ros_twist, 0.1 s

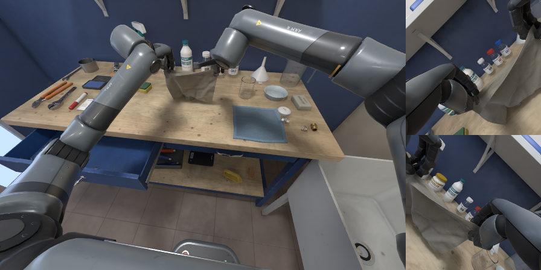R 710 40 339, 38 1 -93, 90 21 37, 0, tips 17 43 121, 24 57 124, 6 57 123, -13 54 121. L 713 235 339, 37 0 -93, -91 22 -37, 0, tips 17 -43 122, 24 -56 124, 6 -55 123, -13 -51 121. Camera 126 11 628, 65 9 -76, 14 -99 0

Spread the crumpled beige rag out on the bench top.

right_twist: {linear: {x: -0.167, y: -0.005, z: -0.158}, angular: {x: -0.01, y: 0.10, z: 0.00}}
right_gripper: {position: 0.000}
right_thumb: {thumb_x: 0.000, thumb_y: 0.000, thumb_z: 0.000}
right_index: {index_x: 0.000, index_y: 0.000, index_z: 0.000}
right_middle: {middle_x: 0.000, middle_y: 0.000, middle_z: 0.000}
right_ring: {ring_x: 0.000, ring_y: 0.000, ring_z: 0.000}
left_twist: {linear: {x: -0.168, y: -0.003, z: -0.156}, angular: {x: -0.02, y: 0.12, z: 0.00}}
left_gripper: {position: 0.000}
left_thumb: {thumb_x: 0.000, thumb_y: 0.000, thumb_z: 0.000}
left_index: {index_x: 0.000, index_y: 0.000, index_z: 0.000}
left_middle: {middle_x: 0.000, middle_y: 0.000, middle_z: 0.000}
left_ring: {ring_x: 0.000, ring_y: 0.000, ring_z: 0.000}
